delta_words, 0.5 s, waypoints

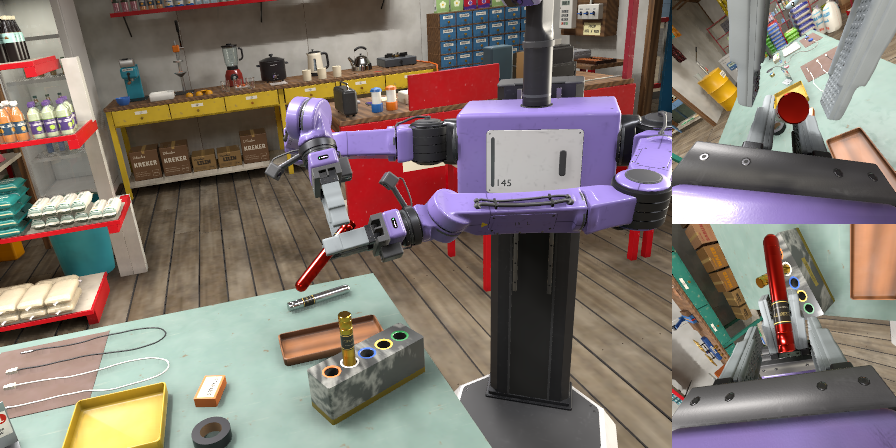R -30 350 874, 19 77 -61, -8 63 77, 55. L -47 382 846, -97 11 -20, -9 63 77, 24. Camera 609, -4 37 93, 99 10 0

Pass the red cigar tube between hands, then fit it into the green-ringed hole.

R left 32 up 30 away 35 tipnear 6 ccw 13 tipleft 12 open 39 L right 27 down 1 near 12 tipaway 11 ccw 1 tipright 10 close 24
